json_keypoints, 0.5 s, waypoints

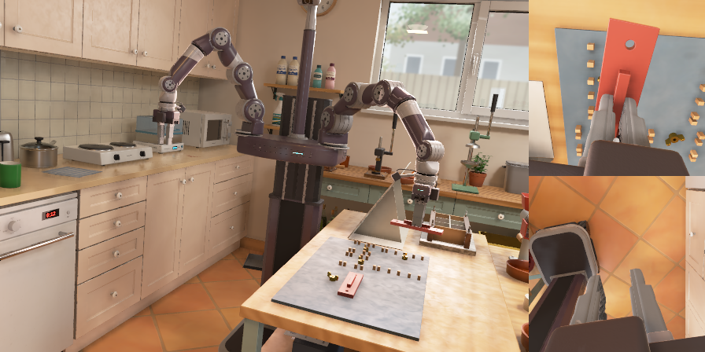R 322 -434 261, 0 1 -100, 0 -100 -1, 27. L 402 557 141, 0 -1 -100, 99 -13 0, 9. Base. Camera 1880 578 486, -92 -34 -18, -36 93 10
{"right": {"points": [321.4, -434.6, 381.3, 321.6, -410.6, 261.4, 321.4, -457.4, 261.2]}, "left": {"points": [402.0, 558.5, 261.4, 417.0, 555.5, 141.5, 387.9, 559.3, 141.3]}, "base": [0.0, 0.0, 0.000]}

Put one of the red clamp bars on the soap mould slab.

{"right": {"points": [320.7, -433.7, 381.8, 321.2, -409.8, 261.9, 321.0, -456.6, 261.7]}, "left": {"points": [215.1, 643.3, 261.6, 225.3, 642.4, 141.6, 205.3, 643.9, 141.6]}}
